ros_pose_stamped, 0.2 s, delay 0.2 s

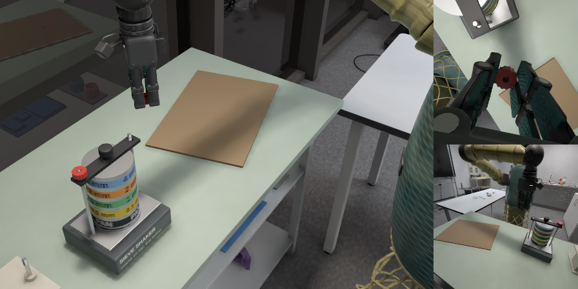R 724 62 297, -1 -1 -100, 61 -79 0, 25. Base. Camera 274 795 860, 28 -72 -64, -93 -37 1
pose: {position: {x: 0.7241, y: 0.0622, z: 0.2968}, orientation: {x: 0.947, y: 0.322, z: -0.007, w: 0.003}}
gripper: {position: 0.0247}
base: {forward: 0.0000, left: 0.0000, turn_left: 0.000}

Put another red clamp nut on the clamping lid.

pose: {position: {x: 0.7258, y: 0.1339, z: 0.3083}, orientation: {x: 0.908, y: 0.420, z: -0.004, w: 0.004}}
gripper: {position: 0.0201}
base: {forward: 0.0002, left: 0.0000, turn_left: 0.000}
